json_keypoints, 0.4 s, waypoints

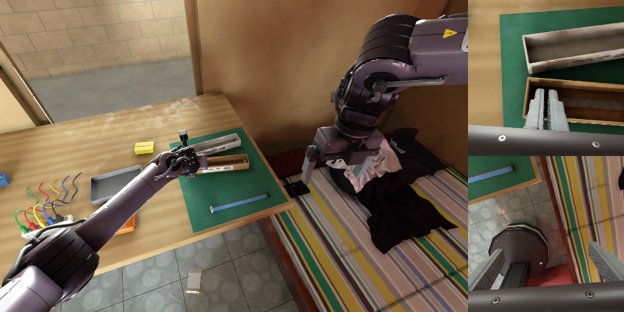R 444 -277 264, 0 0 -100, 0 -100 0, 110. L 740 49 26, 64 -1 -77, -1 -100 0, 5. Camera 137 -14 670, 69 -10 -71, -15 -99 0
{"right": {"points": [444.3, -276.9, 384.0, 444.1, -211.7, 264.1, 444.1, -341.7, 263.9]}, "left": {"points": [663.3, 49.8, 118.2, 740.1, 36.4, 26.2, 740.5, 61.2, 26.2]}}

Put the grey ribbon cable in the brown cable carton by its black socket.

{"right": {"points": [444.2, -276.9, 383.9, 444.1, -211.8, 264.0, 444.1, -341.8, 263.9]}, "left": {"points": [663.8, 50.0, 117.9, 740.6, 29.0, 25.9, 741.2, 68.8, 26.0]}}
